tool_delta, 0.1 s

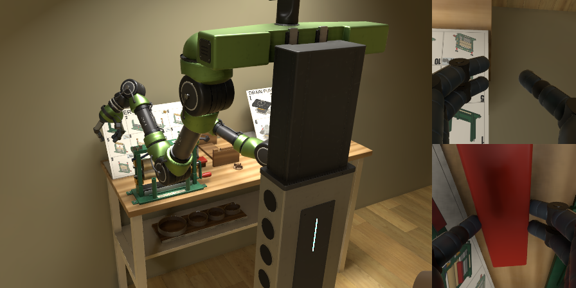R -120 798 1629, -18 98 -9, 46 0 -89, 45, tips 0 -31 144, 12 31 147, -12 31 146. L -422 608 1445, -25 94 23, -88 -12 -46, 30, tips 0 24 146, 12 -23 147, -12 -23 147. Base. Camera 840, 0 40 92, 100 -1 0

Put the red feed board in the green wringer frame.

R500500500500500500484t500521494i500482496m500483496 L500500500500500500499i500500500m500500500 B500500500
